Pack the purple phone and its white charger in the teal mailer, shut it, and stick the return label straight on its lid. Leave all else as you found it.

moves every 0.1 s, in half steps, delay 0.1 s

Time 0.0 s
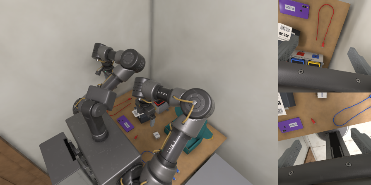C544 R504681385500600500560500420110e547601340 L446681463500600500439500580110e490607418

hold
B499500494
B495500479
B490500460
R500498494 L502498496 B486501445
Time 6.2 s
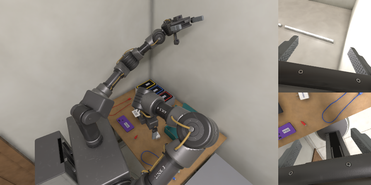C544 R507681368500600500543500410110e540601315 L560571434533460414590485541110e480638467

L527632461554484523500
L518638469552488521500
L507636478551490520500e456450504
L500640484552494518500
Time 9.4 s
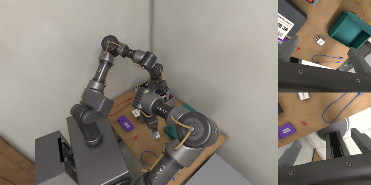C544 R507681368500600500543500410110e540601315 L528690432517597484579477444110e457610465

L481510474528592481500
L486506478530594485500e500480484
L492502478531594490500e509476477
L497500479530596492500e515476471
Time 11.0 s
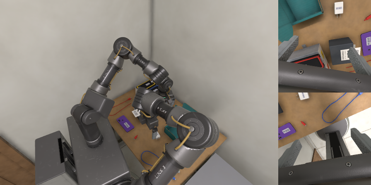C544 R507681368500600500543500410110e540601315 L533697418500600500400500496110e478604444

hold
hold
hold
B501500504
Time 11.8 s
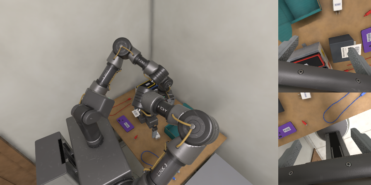C544 R507681371500600500546500411110e542601320 L531697422500600501400500495110e476604446

R497500505 L497500505 B517501570
R497500503 B517501569
L499498498 B515501564
B513501555
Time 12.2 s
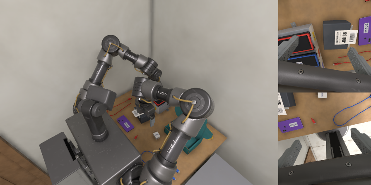C544 R503681387500600500562500422110e547601343 L516698442500600500403500476110e458604454

B509500539
L500500497 B505500520
R502498496 B497500511
R503498495 L505498493 B485500518
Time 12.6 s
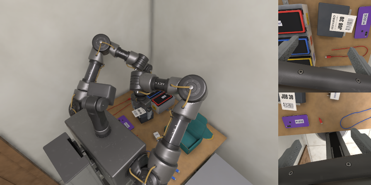C544 R498681397500600499571500430110e548601358 L505698453500600500407500464110e446604457

L500496494 B470499536
R490498495 B458498552
L486496499 B449497563
L487496498 B447497564
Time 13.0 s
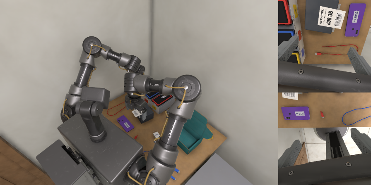C544 R487682393499600500578500437110e539601359 L488698449499600500410499456110e428604448

B450497561
B458498551
L508502501 B471499535
B485500517
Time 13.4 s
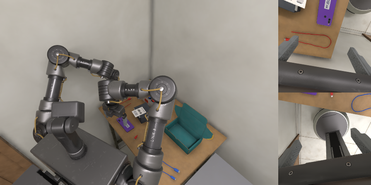C544 R461681382500600500588500452110e520601359 L453697438500600500420500441110e395604427

L507504505
R508502506 L508504506
hold
hold
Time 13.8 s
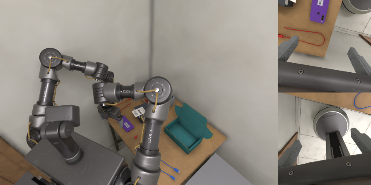C544 R458681380500600500589500454110e517601358 L448698436500600500421500438110e390604423

L496496495
hold
hold
hold
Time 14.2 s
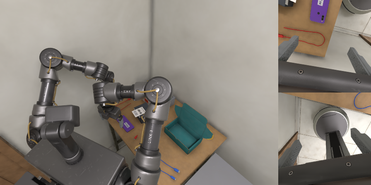C544 R458681380500600500589500454110e517601358 L448697435500600500421500438110e390604423

hold
hold
R510510499500512500500e507498496 L504512499502500499500
R527524504500526500500e518498493 L513530500
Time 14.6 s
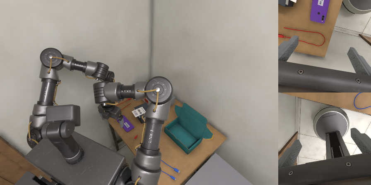C544 R458681380500600500589500454110e517601358 L448698436500600500421500438110e390604423

R552544508500550500500e538516499 L524556498505502496500
R570556514500568500488e557536509 L530576492505504493495
R584566518498582501500e570550514 L531592484506504492500
R589566521498586501474 L526596478505504493483
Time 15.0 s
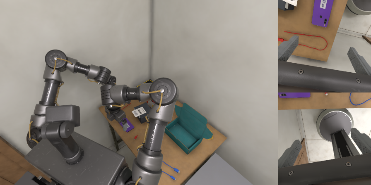C544 R466689381500600500571500430110e523604358 L452707435502600502421503439109e394609426

R592568521499590498500 L525596471505502496500
R592566521500590497486 L530590467
R592566521502590499500 L539580469497500503500
R593566523502588499490 L547568475492498506500
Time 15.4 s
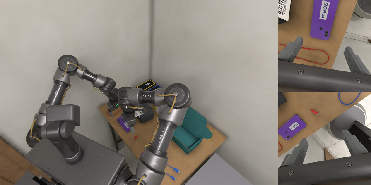C544 R484702386500600499518499402070e538615360 L457726430505600505420507441092e403621432

R593568523500588500500e558548488 L545548485492498506500
R592570524500586500500e547536484 L535530491495498507500
R589574524502586499500e545542485 L517514496497498503500
R586576524502584499500e546558489
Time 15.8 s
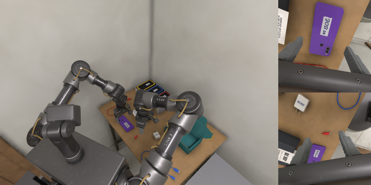C544 R503716391499600499459499409060e550625358 L466737426501600501420501440092e415630432

R582576525502582499500e543564492
R576572524502574499500
R557558520502556499500
R537540513502538499500
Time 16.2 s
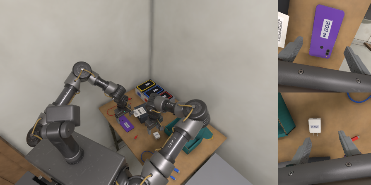C544 R519731396500600499417499445060e559637356 L467738426500600500421500439092e416631431

R516520507502518499500
hold
R500498500500500500500
R500498500
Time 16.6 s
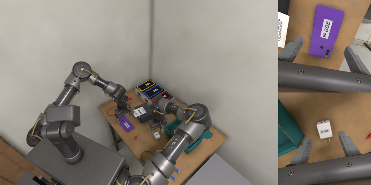C544 R524736397500600500408500460060e561641356 L467737426501600500421500439092e416631431

hold
R500506500 L500504500
R499516498 L500516500
R500530500 L500532500
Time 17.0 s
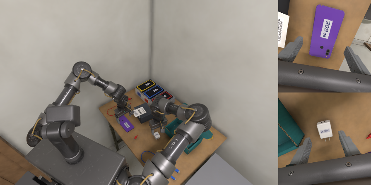C544 R524737397500600500408500460060e561642355 L467738426501600500421500439092e416631432

R500544500 L502546499e510544512
R502554499 L500552500e510556515
R502552499 L500552500
R502542499 L500542500500500500500
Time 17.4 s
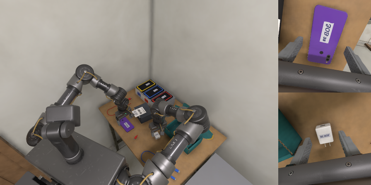C544 R524744397500600500408500460060e561647357 L467746426500600500421500439092e417638434

R500528500 L499528498
R500516500 L499514498
L500506500
L500502500
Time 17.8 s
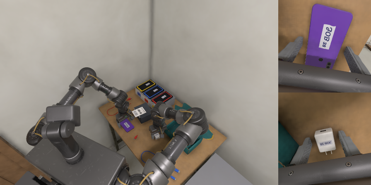C544 R525751397500600500408500460060e561652358 L467752426500600500421500439092e419644435

hold
R500498500500500500468 L500500500500500500468
hold
hold
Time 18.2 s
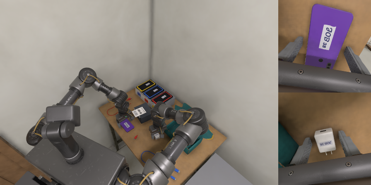C544 R525751397500600500408500460056e561652358 L467752426500600500421500439092e419644435

hold
hold
R499500498
R499500498500500500492
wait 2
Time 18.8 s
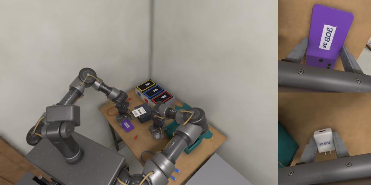C544 R525751397500600500408500460035e561652358 L467752426500600500421500439070e419644435

R500490500 L499490498
R500476500 L499478498
R500456500502502499500 L500458500
R500442497502508499500 L503442500500498500500
R502436493504526499500 L508422506500492500500
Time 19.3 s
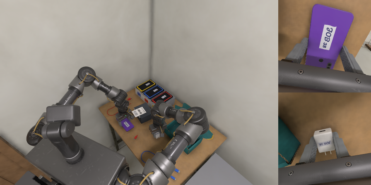C544 R525747397500600500408500460035e561649357 L467749426500600500421500439070e418641434

R503440492508548501500e514462473 L516414513500486500500
R504452489510572502500e517470470 L532410525500474500500
R505462488511590504500e518480472 L545414538500462500500
R504470486510598505500e516490476 L554424548500452500500
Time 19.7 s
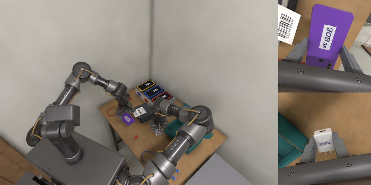C544 R525735396501600505401501489035e564642353 L470733429500600500427500432070e416631432

R504474489508600506500e514492480 L555436553500452500500
R501478492506602508500e510496487 L542454543500460500500
R502478496503604510500e501480489 L527468532502472499500
R499480498501602510500e493472495 L511484517503486500500
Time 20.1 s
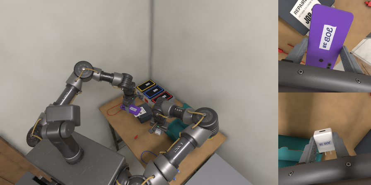C544 R526730394502599510416496554035e567640348 L480720438500600499451500413070e422627427

R500480503498602510500e490476501
R500486506495604510500e491492508
R501490510495604510500e489498512
R496496514491600508500e480486517
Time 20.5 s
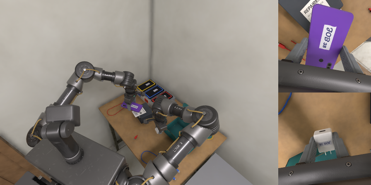C544 R526726394502600508471493596035e565636348 L481718440500600501457501410070e423627426

R492498515491592508500e476486521
R490500513491572505500
R494500508494550502500
R498500504497526500500
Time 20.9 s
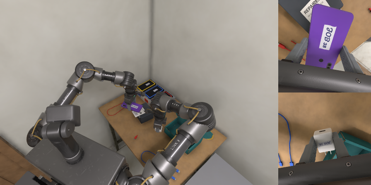C544 R525726397500600502532498595035e562635352 L481718440500600501457501410070e423627426

R500500500
hold
hold
hold
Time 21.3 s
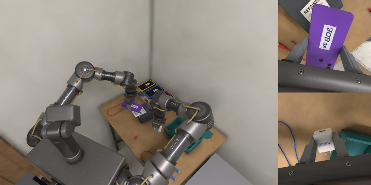C544 R525726397500600500543500590035e561635353 L481718440500600501457501410070e423627426

B499500496
B498500484
B496500466
L505498496500500500500 B494500449
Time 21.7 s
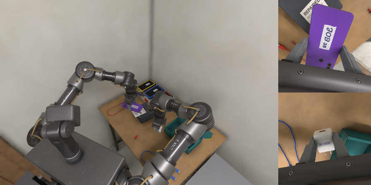C544 R526726396500600500544500590035e561635350 L483718439500600500456500410070e425627426

R503500495501500502500 B492500438
R503500495 B491501432
L500496497 B491501432
B492500437
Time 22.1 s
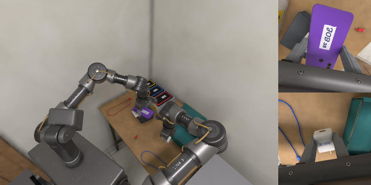C544 R538726375500600500559500581035e566635324 L504718425500600500441500419070e444627422

B494500446
L497500503 B495500458
B497500476
R497498503 L497500503 B502500488
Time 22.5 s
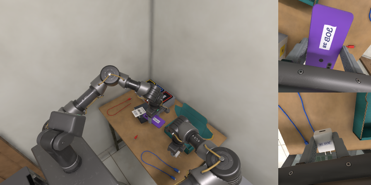C544 R546726354500600501571499570035e566635299 L520718409500600500429500430070e461627415

B513500482
B524499465
R507504502 B530499453
B528499457
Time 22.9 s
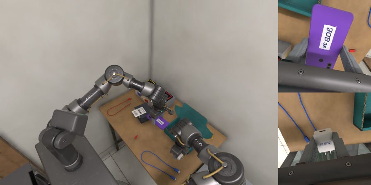C544 R551725350501600500575499566035e568635295 L528717407501600500425501434070e470627417

B518500473
hold
R486492502 L484492503
R488492502
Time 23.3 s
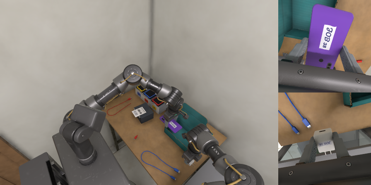C544 R564727344499600501581500559035e574635287 L546719402499600500419500441070e487627417

R498498501
L507502499
hold
hold
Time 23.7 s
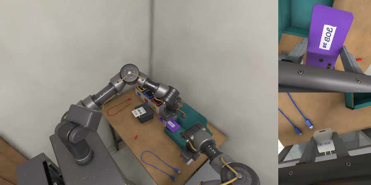C544 R562726344500600500580500560035e573635288 L544718403500600500420500440070e485627417

hold
hold
hold
L504500499
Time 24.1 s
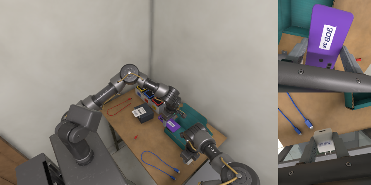C544 R562726344500600501580499560035e573635288 L543718403501600500420501440070e485627417

L513504497500498500500
L528512492498496501500
L552524484498496501500
L574536479498496501500
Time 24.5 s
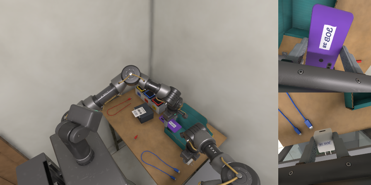C544 R562726345500600501580500560035e573635288 L546719402500600500420500439070e488629415

L584548475
L577558476502502499500
L555568482
L535574489502502496500
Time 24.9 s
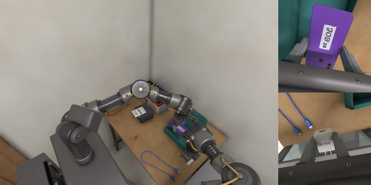C544 R562726344500600501580500560035e573635288 L561728398499600499421498438070e499641400

L516580497
L506580500e510570494
L498568501
L497552500
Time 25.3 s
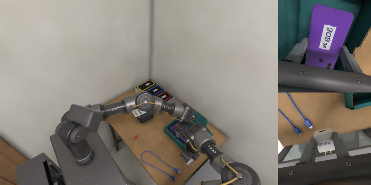C544 R562726344500600501580500560035e573635288 L566743396500600500421500439070e503656394

L500532500
L499518498500500500510
L500506500
hold
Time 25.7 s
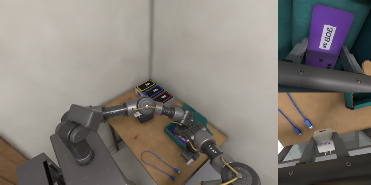C544 R562726344500600501580500560035e573635288 L566751396500600500421500439070e504662394

hold
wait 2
L498484501
L498466501
R500498503 L500438500
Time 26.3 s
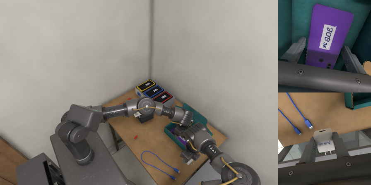C544 R562726344500600501580500560035e573635288 L566751396500600500421500439080e504662394

R501496507500500503500 L497418500
R504492526500502506500 L491404502500494497500
R509488548501504510500 L482404507498486494500
R517480575500506513500 L472408516495474488500
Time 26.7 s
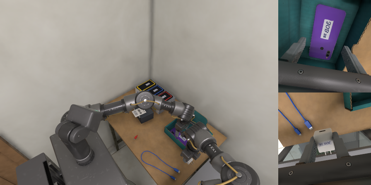C544 R562726346498600500580501559035e573635289 L565736396501600500421501438080e502650396

R522474594500506513500 L463414531491466484478
R521476605501504507500 L463418550488460476500
R517484609 L471422567485460470460
R510498610502498496500 L481430585481474469460
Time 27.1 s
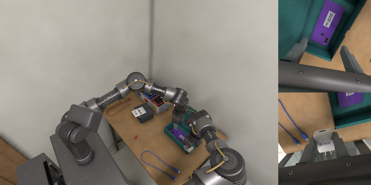C544 R566721363490599501582508557035e568636303 L559719402513599497437506423066e490636416

R504512610501496492500 L492438596478496471500
R500532602500494487500 L501450599477522480500
R500548589500494484500 L505462593480540488500
R499566561500494487500 L508476580483546496500
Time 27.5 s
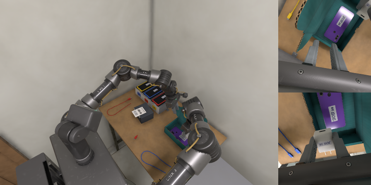C544 R567723385494600500581505558035e555640325 L557706420532594485443506418026e473633437

R503574531501496492500 L509486566487542500500
R503580510 L509492545491530502500
R504576502e502548509 L508496528496518501500
R500564500e498534507 L502498512498508501500
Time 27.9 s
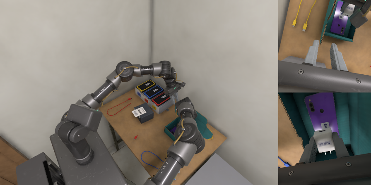C544 R567737393500600500580500561035e549651335 L558702434526591467423499437026e477635433

R497548500e503530503 L498498507500504500500
R497530500e501520502
R502516499500500500513
hold
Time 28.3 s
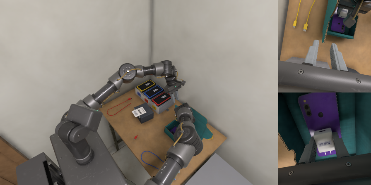C544 R567747394500600500579500561035e549657337 L558702436525591465420499440026e480635431

hold
L499500498
R499500498
hold
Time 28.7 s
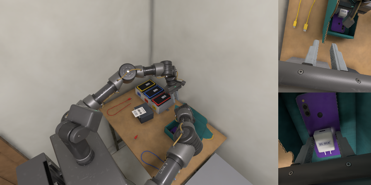C544 R567748394500600500579500561048e548657337 L558702436524591466420499440026e480636431

hold
hold
hold
R500486500
R500468500
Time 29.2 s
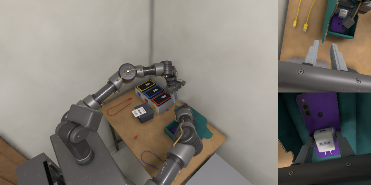C544 R567748393500600500579500561048e549657337 L558702435524591466420499440026e480636431

R502440499
R499422496504500502500
R499414490511498509500
R500414482519496516500
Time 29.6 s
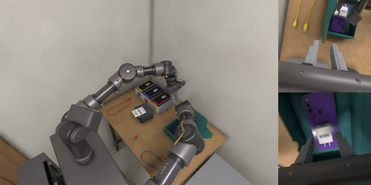C544 R567738393500600501579500561048e549650335 L558702436524591466420499440026e480636431

R507420471531496527500
R510426462540494534493
R520432456548494541500
R529436457550494544487
